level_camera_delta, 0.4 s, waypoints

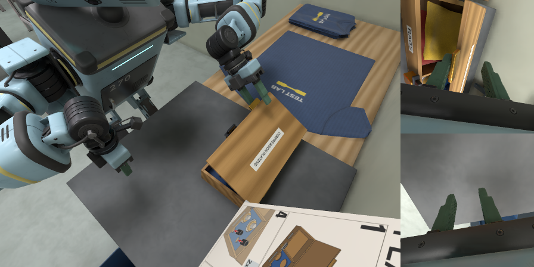R -227 511 253, 0 100 0, 76 0 -65, 36. L 176 457 442, 57 65 -50, 49 -76 -43, 49. Base. Camera 1464, -1 81 58, 100 2 0

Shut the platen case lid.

R500500500500501499500 L483555515500500500499 B500500500
